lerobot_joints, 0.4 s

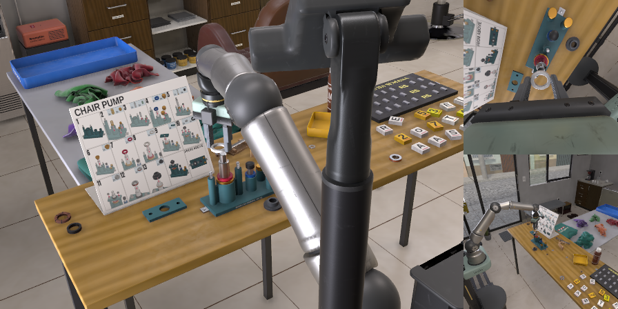R joints -10 40 -30 69 20 76 42, 649 -74 185, -1 0 -100, -87 -49 0, 41. Torso joints 506. Base. Camera -423 479 861, 76 -41 -51, -51 -86 -6
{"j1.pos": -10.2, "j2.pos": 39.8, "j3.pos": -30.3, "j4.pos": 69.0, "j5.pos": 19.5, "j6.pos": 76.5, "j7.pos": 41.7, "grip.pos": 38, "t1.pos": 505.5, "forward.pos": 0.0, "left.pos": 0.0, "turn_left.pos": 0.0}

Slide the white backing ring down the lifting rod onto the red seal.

{"j1.pos": -8.9, "j2.pos": 40.8, "j3.pos": -30.1, "j4.pos": 68.2, "j5.pos": 19.8, "j6.pos": 76.1, "j7.pos": 40.6, "grip.pos": 29, "t1.pos": 505.5, "forward.pos": 0.0, "left.pos": 0.0, "turn_left.pos": 0.0}
